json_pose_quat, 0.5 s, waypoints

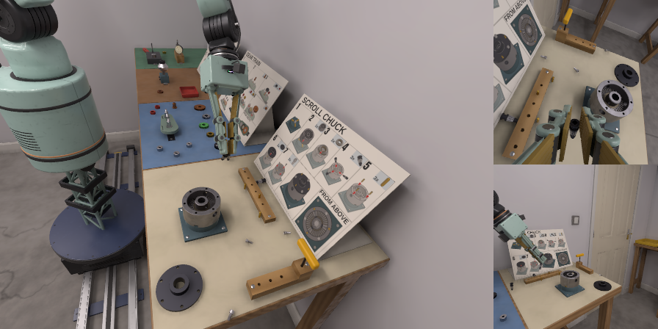R -91 -747 1023, -56 -28 -78, -65 73 20, 14. Base. Camera -640 -920 1419, 77 15 -62, 27 -96 9
{"arm": {"position": [-0.091, -0.747, 1.023], "rotation": [0.332, 0.365, -0.869, 0.024], "gripper": 0.014}, "base": [0.000, 0.000, 0.000]}

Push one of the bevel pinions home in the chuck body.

{"arm": {"position": [-0.197, -0.802, 1.026], "rotation": [0.118, 0.432, -0.875, -0.185], "gripper": 0.000}}
